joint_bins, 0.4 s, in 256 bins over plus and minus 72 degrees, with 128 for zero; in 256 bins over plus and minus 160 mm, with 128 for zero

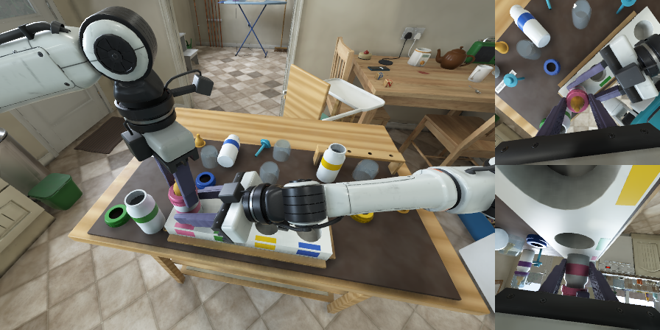R joints 75 31 -97 123 -148 30 45, 387 132 934, 27 84 -47, -95 30 0, 53. L joints 96 38 -80 114 100 -100 -147, 387 133 991, 0 0 -100, -70 -71 0, 54. Torso joints 338. Base. Head 0 46. Camera 151 0 1308, 70 0 -72, 0 -100 0

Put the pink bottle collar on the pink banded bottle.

128 128 128 128 128 128 128 97 127 128 129 128 128 127 116 136 128 128 128 128 128 128
